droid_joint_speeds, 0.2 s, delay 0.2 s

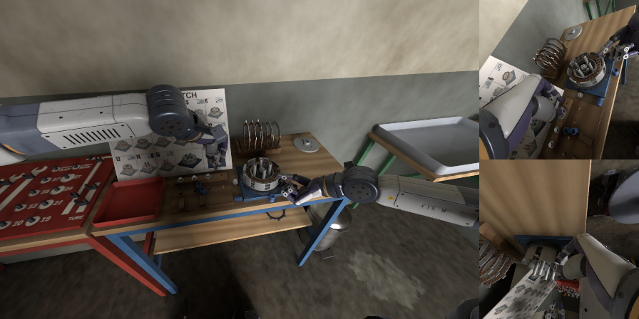R joints 76 85 -94 130 -95 23 0, 485 -213 893, 71 70 1, -8 10 -99, 0, tips 15 38 125, 16 54 126, 7 45 63, -10 43 56, -22 42 51. L joints 107 29 -94 109 80 -60 44, 511 -18 978, 0 0 -100, -75 67 0, 4, tips 15 -33 125, 16 -60 125, 7 -44 75, -10 -40 66, -21 -39 60. Torso joints 586. Base. Camera 133 -15 1306, 75 -13 -65, -18 -98 0

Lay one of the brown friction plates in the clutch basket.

[-0.02, 0.06, -0.01, 0.02, 0.08, -0.02, -0.10, 0.94, 0.000, 0.000, 0.000, 0.000, 0.000, 0.000, 0.000, -0.005, 0.027, 0.000, -0.005, 0.010, 0.000, 0.000, 0.010, 0.00, 0.00, 0.00, -0.01, 0.00, 0.00, -0.01, 0.96, 0.000, 0.000, 0.000, 0.000, 0.000, 0.000, 0.000, 0.000, 0.000, 0.000, 0.000, 0.000, 0.000, 0.000, 0.000, 0.000, 0.000, 0.000, 0.00]
